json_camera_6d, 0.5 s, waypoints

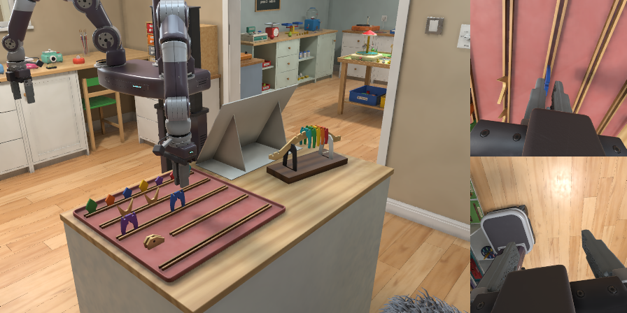R -868 -240 1739, 0 92 39, -81 -23 54, 94. L -158 74 1249, 0 92 40, 74 27 -62, 14. Base. Camera 650, 0 -92 -39
{"right": {"position": [-0.868, -0.240, 1.739], "rotation": [-0.590, 0.316, -0.743, -0.807, -0.228, 0.545], "gripper": 0.094}, "left": {"position": [-0.158, 0.074, 1.249], "rotation": [0.676, -0.296, 0.675, 0.737, 0.267, -0.620], "gripper": 0.014}, "base": [0.000, 0.000, 0.000]}

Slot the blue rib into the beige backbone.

{"right": {"position": [-0.868, -0.240, 1.739], "rotation": [-0.590, 0.315, -0.743, -0.807, -0.228, 0.545], "gripper": 0.094}, "left": {"position": [-0.158, 0.106, 1.264], "rotation": [0.682, -0.285, 0.673, 0.731, 0.259, -0.631], "gripper": 0.014}, "base": [0.000, 0.000, 0.000]}
